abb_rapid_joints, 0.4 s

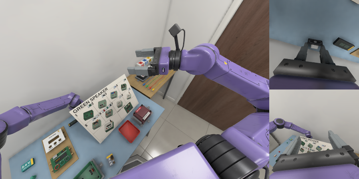R joints 162 87 52 138 106 37 -14, 419 -131 512, 59 78 -21, 81 -57 14, 94. L joints 98 30 46 73 77 60 -111, 620 278 23, 20 17 -97, -64 77 0, 42. Torso joints 832. Base. Head -19 48. Camera 125 -26 696, 63 -22 -74, -33 -95 0
T_ROB_R: MoveAbsJ [162.5,86.8,51.9,138.3,105.6,36.7,-13.8], vmax, fine, tool0;
T_ROB_R: g_MoveTo 94.0;
T_ROB_L: MoveAbsJ [97.6,30.0,45.5,73.0,77.0,59.9,-111.4], vmax, fine, tool0;
T_ROB_L: g_MoveTo 42.0;
Set_torso [832.0];
Set_base [0.0,0.0,0.0];
Set_head [-19.0,47.9];

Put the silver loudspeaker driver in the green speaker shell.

T_ROB_L: MoveAbsJ [97.6,29.9,45.5,72.9,77.0,60.0,-111.4], vmax, fine, tool0;
T_ROB_L: g_MoveTo 0.0;
Set_base [0.1,0.0,0.0];
